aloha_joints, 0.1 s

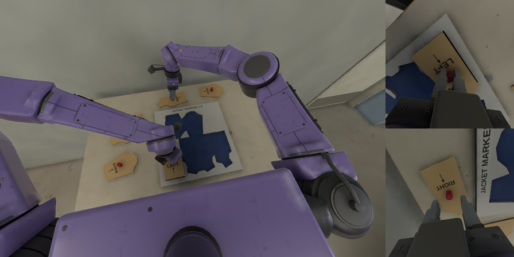R joints 101 2 59 52 101 81 -72, 613 3 57, 0 14 -99, -100 0 0, 45. L joints 122 20 57 136 82 64 42, 273 45 42, -1 0 -100, 70 71 -1, 16. Torso joints 747. Base. Head -11 62. Camera 113 -12 584, 46 -9 -88, -19 -98 0
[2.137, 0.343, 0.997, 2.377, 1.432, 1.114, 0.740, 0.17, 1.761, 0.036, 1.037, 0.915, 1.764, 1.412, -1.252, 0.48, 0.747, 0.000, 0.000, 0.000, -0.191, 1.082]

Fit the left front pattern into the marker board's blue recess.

[2.134, 0.340, 0.994, 2.376, 1.428, 1.111, 0.742, 0.00, 1.749, 0.033, 1.035, 0.909, 1.762, 1.404, -1.251, 0.48, 0.747, 0.000, 0.000, 0.000, -0.191, 1.082]
